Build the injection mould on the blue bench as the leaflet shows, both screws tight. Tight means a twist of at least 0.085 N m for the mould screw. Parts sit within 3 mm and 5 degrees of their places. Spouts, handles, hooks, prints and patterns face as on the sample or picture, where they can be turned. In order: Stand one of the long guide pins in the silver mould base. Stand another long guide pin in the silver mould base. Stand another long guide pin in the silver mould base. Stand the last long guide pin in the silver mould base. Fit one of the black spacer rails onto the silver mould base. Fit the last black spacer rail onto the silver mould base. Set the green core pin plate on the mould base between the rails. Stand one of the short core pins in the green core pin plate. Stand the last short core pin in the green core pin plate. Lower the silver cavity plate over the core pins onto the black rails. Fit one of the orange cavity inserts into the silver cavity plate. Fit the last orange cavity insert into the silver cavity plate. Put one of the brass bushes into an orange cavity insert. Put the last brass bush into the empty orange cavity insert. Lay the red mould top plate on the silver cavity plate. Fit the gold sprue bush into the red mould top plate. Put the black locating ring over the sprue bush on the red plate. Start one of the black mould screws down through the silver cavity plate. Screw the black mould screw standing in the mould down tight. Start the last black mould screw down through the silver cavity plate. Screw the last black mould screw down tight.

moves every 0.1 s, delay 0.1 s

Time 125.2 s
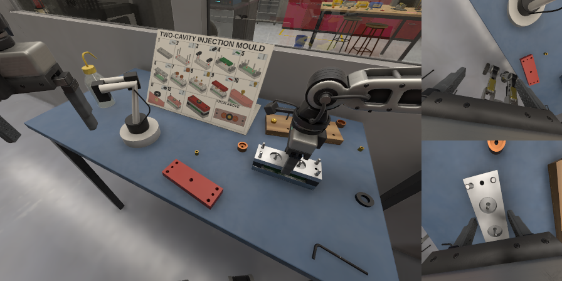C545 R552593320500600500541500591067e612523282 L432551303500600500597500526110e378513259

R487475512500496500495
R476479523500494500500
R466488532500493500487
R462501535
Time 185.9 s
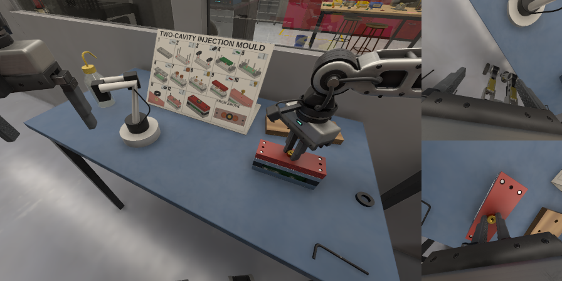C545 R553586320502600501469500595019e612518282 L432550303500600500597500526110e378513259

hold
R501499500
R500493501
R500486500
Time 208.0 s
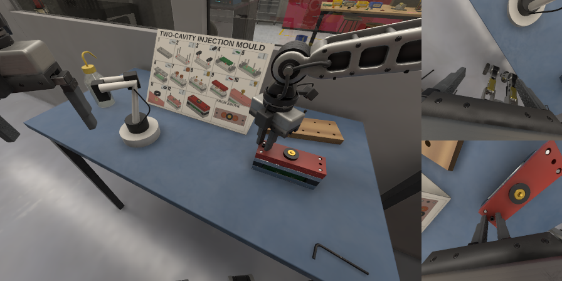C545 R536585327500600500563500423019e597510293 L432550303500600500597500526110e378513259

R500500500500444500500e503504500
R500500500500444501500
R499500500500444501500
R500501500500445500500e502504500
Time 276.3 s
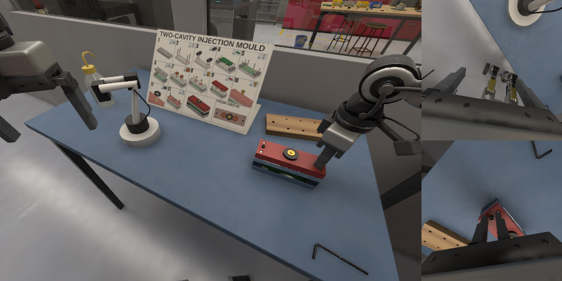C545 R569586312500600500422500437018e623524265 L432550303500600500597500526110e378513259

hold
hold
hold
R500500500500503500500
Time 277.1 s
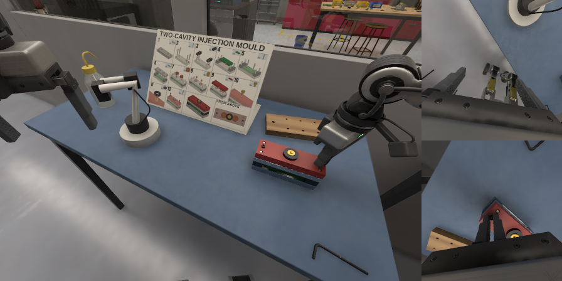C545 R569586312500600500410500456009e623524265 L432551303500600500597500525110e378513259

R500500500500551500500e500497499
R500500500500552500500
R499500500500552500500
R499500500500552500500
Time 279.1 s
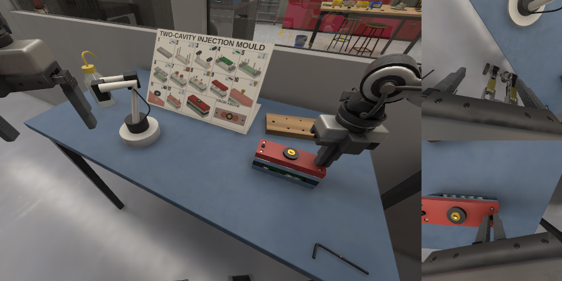C545 R569586312500600499597500478009e623522265 L432550303500600500597500525110e378513259

R500500502500552499500
R500500502500552499500
R500500502500552499500e499496501
R500500501500552499500
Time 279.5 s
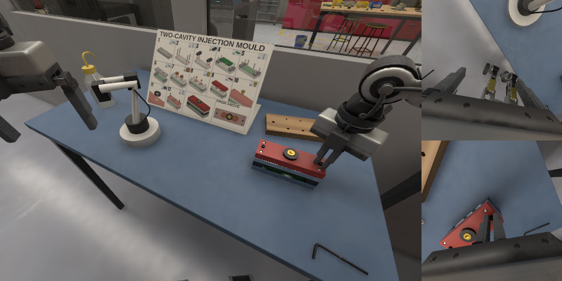C545 R569586312500600499554500416009e623523265 L432550303500600500597500525110e378513259

R501500501500552499500
R501500501500550500500
R501500501500539500500
R501500501500525500500
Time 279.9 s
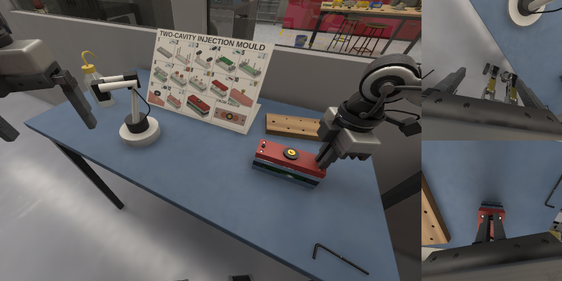C545 R569586312499600500482499402009e623522265 L432550303500600500597500526110e379513259

R501500500500512499500
hold
hold
R501500500500500500510
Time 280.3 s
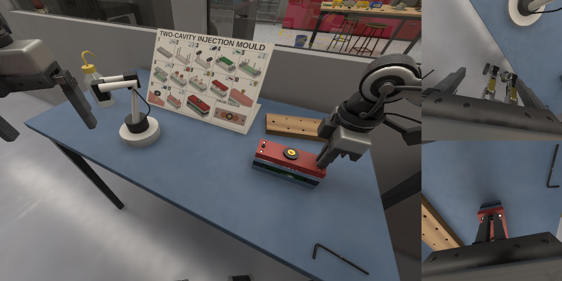C545 R569586312500600500460500408009e623522265 L432550303500600500597500526110e379513259

hold
R500500500
hold
R499500500500497500500
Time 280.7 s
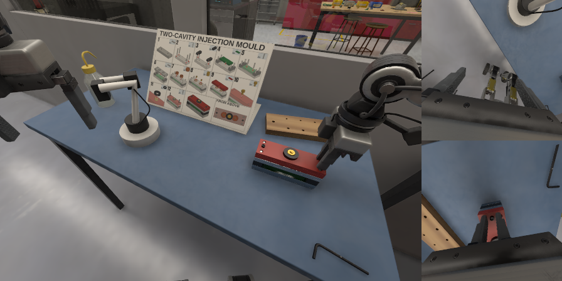C545 R569586312500600500459500409019e623522265 L432550303500600500597500526110e378513259

R500500500500483500500e499497501
R500500500500467500500
R500500500500456500500
R500500500500451500500
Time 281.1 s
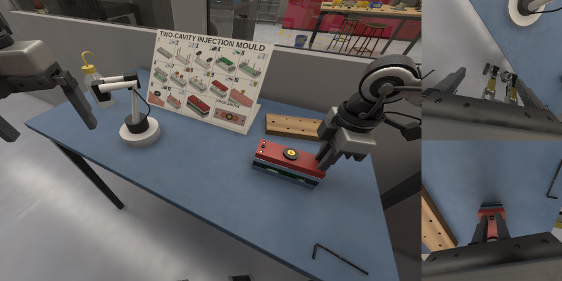C545 R569586312500600500483500401019e622522265 L432550303500600500597500525110e378513259

R500500500500449500500e501499499
R500500500500449500500
R500500500500448500500
R500500500500448500500
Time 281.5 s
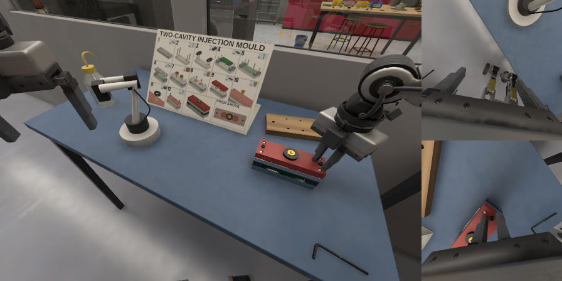C545 R569586312500600500554500416019e622522265 L432550303500600500597500526110e378513259

R500500500500449501500e500498499
R500500500500451501500
R500500500501464500500
R500500500500480500500
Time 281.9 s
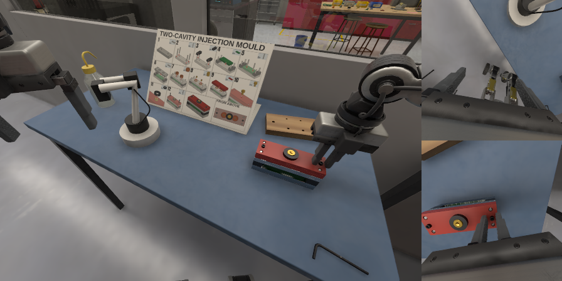C545 R569586312500600499597500475019e622522265 L432550303500600500597500526110e378513259

R500500500500491500500
hold
R500500500
R500500500500501500481
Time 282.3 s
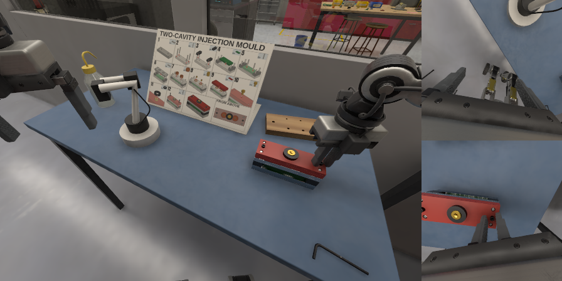C545 R569586312500600500600500494019e623522265 L432550303500600500597500526110e378513259

hold
hold
hold
R500500500500502500500
R500500500500514500500
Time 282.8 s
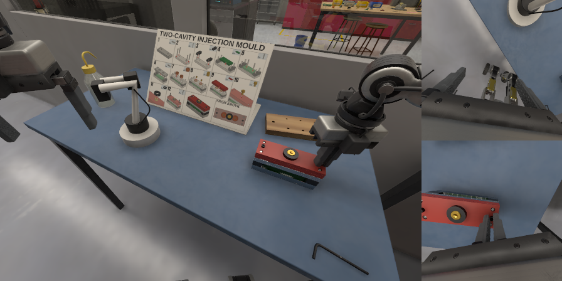C545 R569586312500600500600500493009e623522265 L432550303500600500597500526110e378513259

R500500500500529500500
R500500500500542500500
R500500500500549500500e500498500
R499500500500551500500
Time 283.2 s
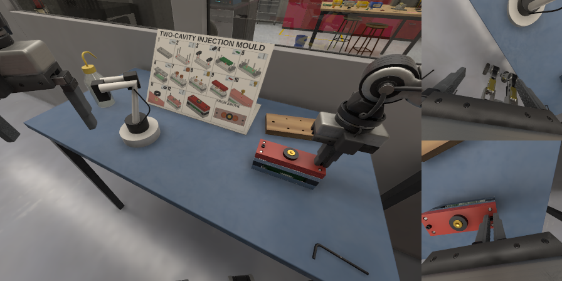C545 R569586312500600500590500457009e623522265 L432550303500600500597500526110e378513259

R499500500500551500500
R499500501500552500500
R500500501500553500500e499496500
R500500501500553500500
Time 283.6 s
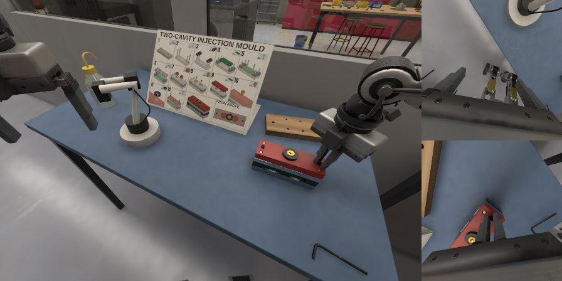C545 R569587312500600500537500407009e623523265 L432551303500600500597500525110e378513259

R500500501500550500500
R500500501500538500500
R500500501500525500500
R500500501500512500500
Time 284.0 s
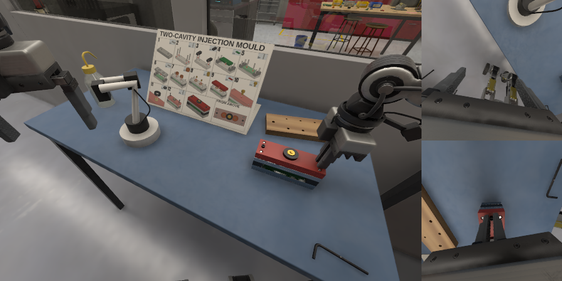C545 R569586312500600499470499405008e622521265 L432550303500600500597500526110e378513259

hold
R500500501501501500500
hold
hold
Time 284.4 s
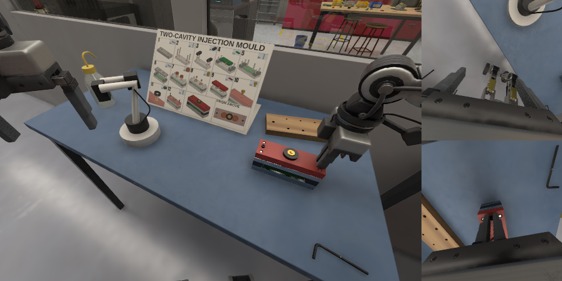C545 R569586312500600500460500408008e622522265 L432550303500600500597500526110e378513259

R500500501500500500510
hold
hold
hold
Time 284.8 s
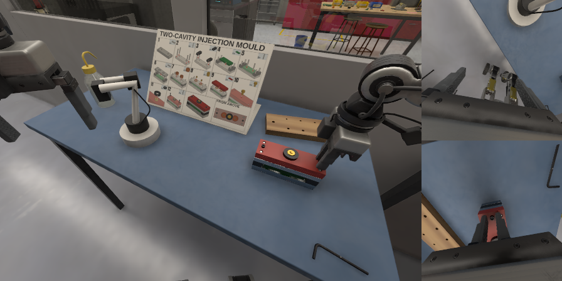C545 R569586312500600500460500408018e622521265 L432550303500600500597500526110e378513259

R500500499500497500500
R500500499500484500500
R500500500500468500500
R500500500500457500500
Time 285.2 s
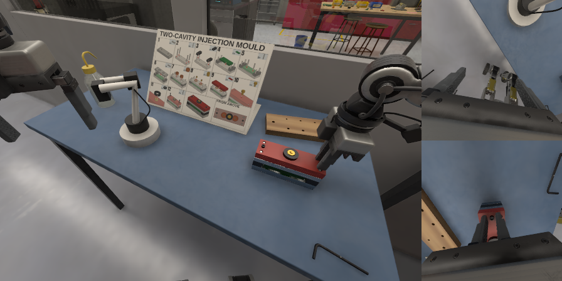C545 R569586312500600500475500403018e623522265 L432550303500600500597500526110e378513259

R500500500500453500500e500498500
R500500500500451500500
R500500500500450500500
R500500500500450500500
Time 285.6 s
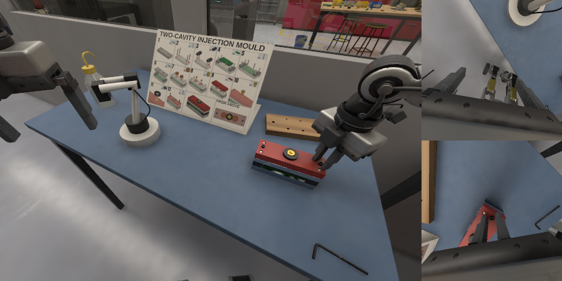C545 R569586312500600500543500410018e622522265 L432550303500600500597500526110e378513259

R500500500500452501500
R500500500500465500500e500499500
R500500500500480500500
R500500500
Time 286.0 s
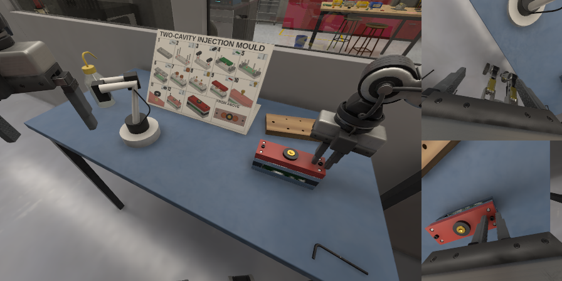C545 R569586312500600500586500449018e623522265 L432550303500600500597500526110e378513259

R501500500500498500500
hold
R500500500500500500482
hold
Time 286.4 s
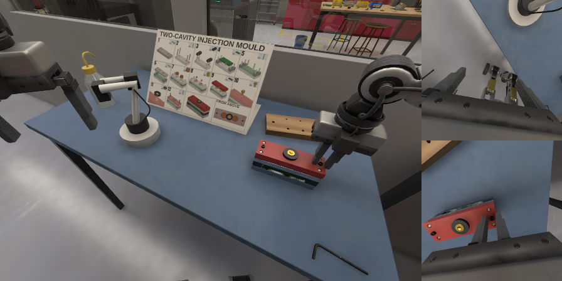C545 R569586312500600499588500453017e623522265 L432551303500600500597500526110e378513259

hold
hold
R499500500500502500500
R499500500500514500500
R499500500500529500500
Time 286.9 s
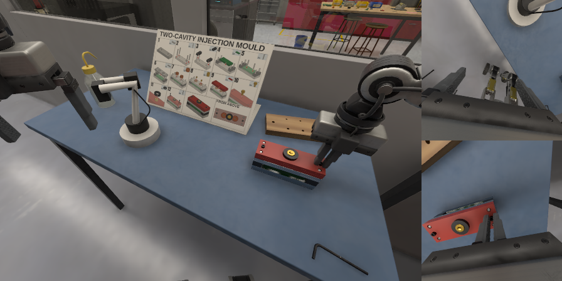C545 R569586312500600499587499450009e622522265 L432551303500600500597500526110e378513259

R500500500501541500500e500499499
R500500501501548500500
R500500501500550500500
R499500501500551501500e500497499
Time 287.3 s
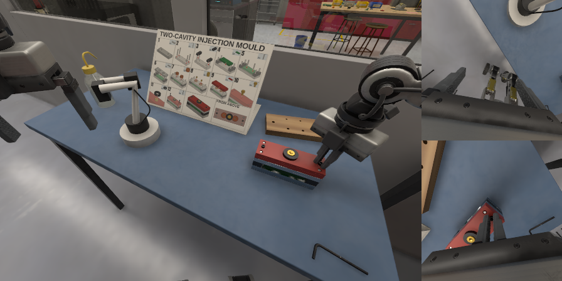C545 R569586312500600500543500410009e623522265 L432550303500600500597500526110e378513259

R499500500500551500500
R499500501500549500500
R500500501500537500500
R500500501500524500500
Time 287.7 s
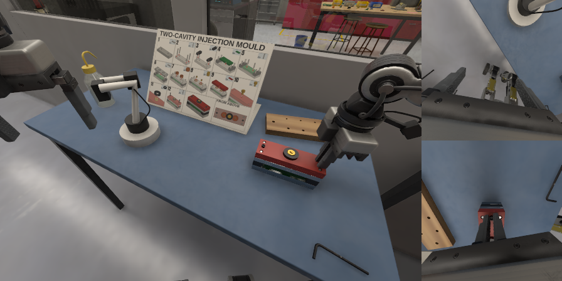C545 R569586312500600500474500403009e622521265 L432550303500600500597500526110e378513259

R500500501500512500500
hold
hold
R500500501501500500510
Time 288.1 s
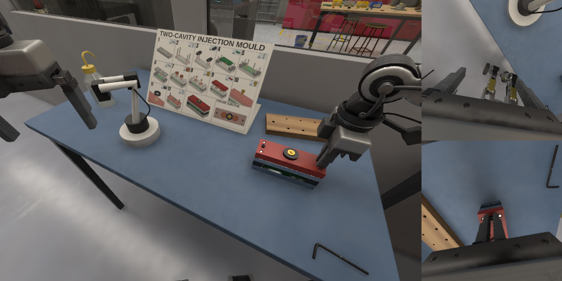C545 R569586312500600499460499408008e622521265 L432550303500600500597500526110e378513259

hold
hold
hold
R500500499500497500500
R500500499500484500500
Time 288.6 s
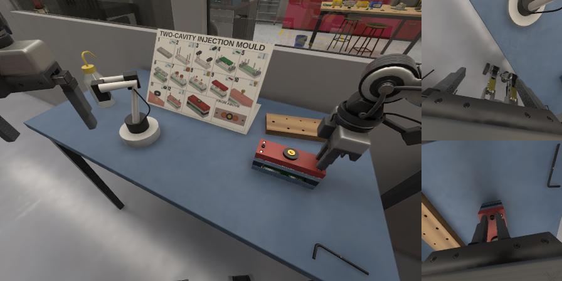C545 R569586312500600500460500408018e622521265 L432550303500600500597500525110e378513259

R500500500500468500500
R501500500500457500500
R501500500500453500500e500499500
R500500500500451500500
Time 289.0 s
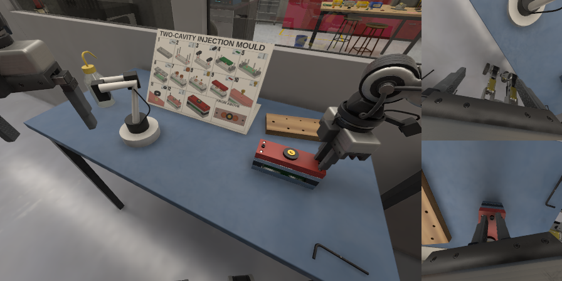C545 R569586312500600500499500400018e623522265 L432550303500600500597500526110e378513259

R500500500500450500500
R500501500500450500500
R500500500500452500500e499499501
R500500500500465500500
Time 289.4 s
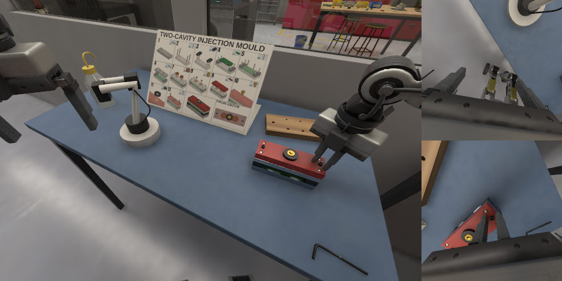C545 R569587312500600500566500425018e623523265 L432551303500600500597500525110e378513259

R500500500500480500500
R500500500500491500500
hold
hold
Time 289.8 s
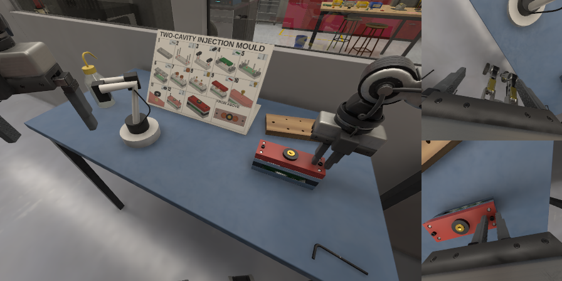C545 R569587312500600500588500453018e623522265 L432551303500600500597500526110e378513259

R500500500500501500482
hold
hold
hold
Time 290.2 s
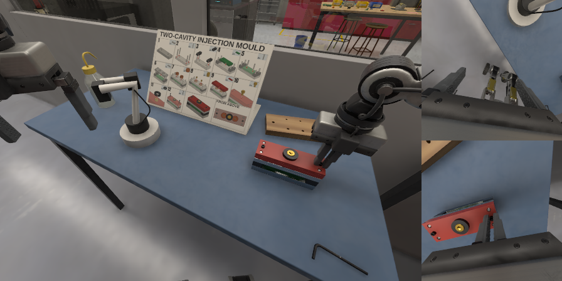C545 R569587312500600500588500453009e623522265 L432551303500600500597500526110e378513259

R500500500500502500500
R500500500500514500500
R500500500500529500500
R500500500500540500500
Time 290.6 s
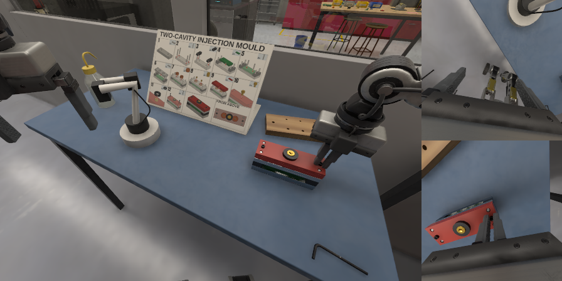C545 R569587312500600500581500441009e623523265 L432551303500600500597500526110e378513259

R499500500500547500500e499496500
R499500500500550500500
R500500501500551500500
R500500501500551500500
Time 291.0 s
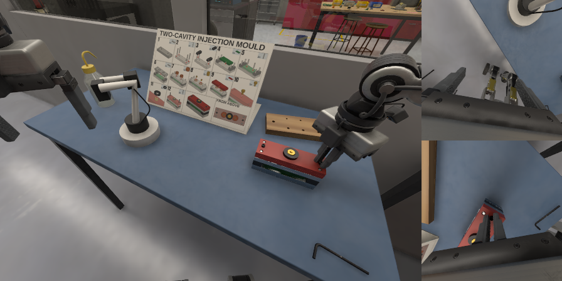C545 R569586312500600500526500403009e622521265 L432550303500600500597500526110e378513259

R500500501500549500500
R500500501500537500500
R500500501500524500500
R500500501501512500500e500496499
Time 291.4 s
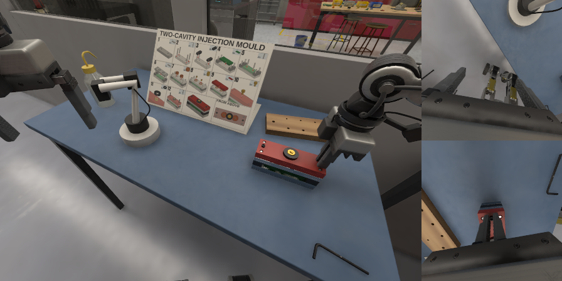C545 R569586312500600499466499406008e623522265 L432550303500600500597500526110e378513259

hold
R500500501500501500500
hold
hold
R500500501500500500511
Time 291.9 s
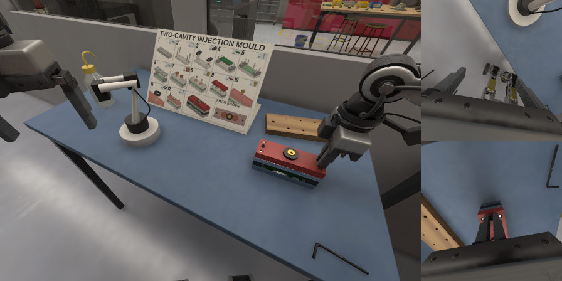C545 R569586312500600500460500409008e622521265 L432550303500600500597500525110e378513259

hold
hold
hold
R500499499
R500493499
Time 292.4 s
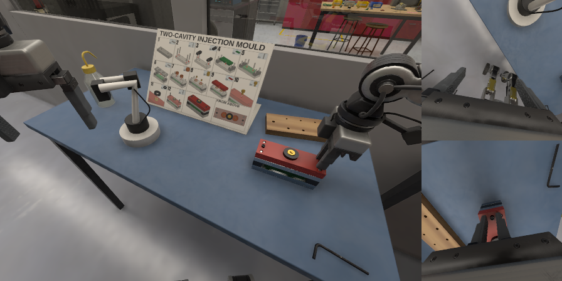C545 R569586312500600500459500409019e622521265 L432550303500600500597500526110e378513259

R500485500
R503474503
R507465507500501500528
R514461515500503500500
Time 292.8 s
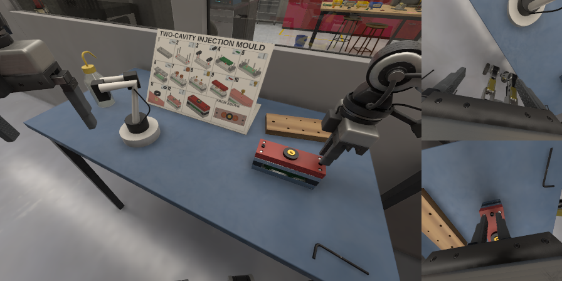C545 R569580313500600500460500409019e623520264 L432550303500600500597500526110e378513259

R522462524500505500540
R527464529500506500531
R528465530500506500519
R528465530500506499500
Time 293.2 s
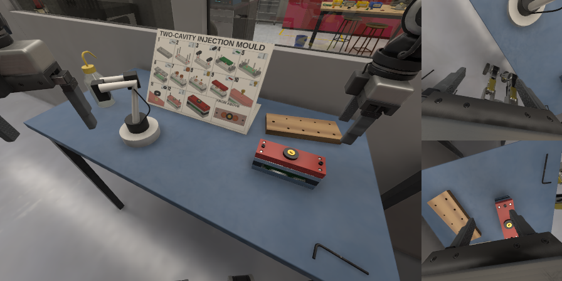C545 R578563322499600500454500411079e622516265 L432550303500600500597500526110e378513259

R528466530500506499500e489482512
R526474527500506500500
R522484523500505500500
R514498515
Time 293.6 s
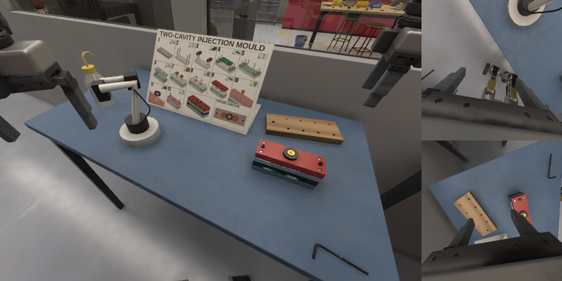C545 R590550334499600499446499416080e618510269 L432550303500600500597500525110e378513259

R506508507501501499500
R502508501
hold
hold
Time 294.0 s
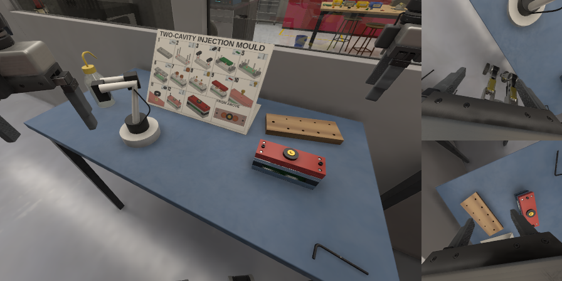C545 R593550338500600500444500417080e616510271 L432550303500600500597500526110e378513259

hold
hold
hold
hold
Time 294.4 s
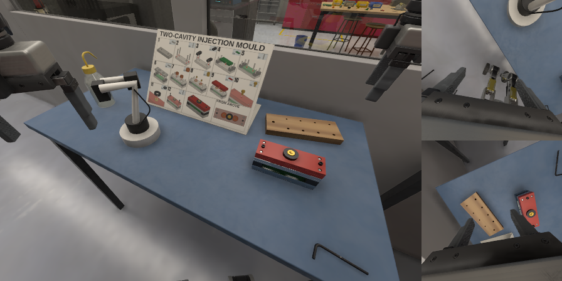C545 R593550338500600500444500417080e617510271 L432550303500600500597500526110e378513259

hold
hold
hold
hold
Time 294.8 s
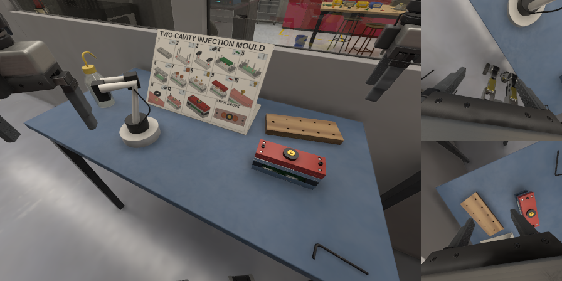C545 R593550338500600500444500417080e617510271 L432550303500600500597500526110e378513259

done
